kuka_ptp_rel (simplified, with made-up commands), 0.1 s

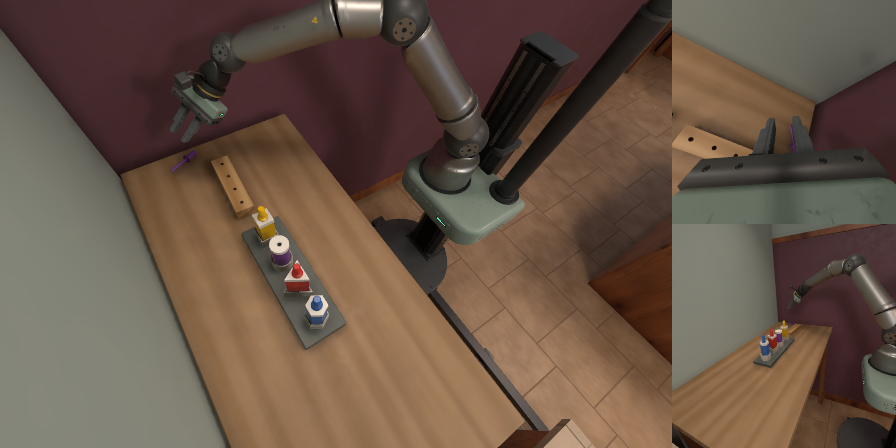R joints 33 34 1 77 -145 -34 -86, 692 -334 198, 68 -5 -73, 35 -85 39, 24. Torso joints 492. Base. Camera 731 346 788, -32 -40 -86, -84 54 6

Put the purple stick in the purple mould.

PTP_REL {A1 -0.80, A2 3.03, A3 -3.39, A4 -4.22, A5 1.20, A6 -2.66, A7 -1.42}
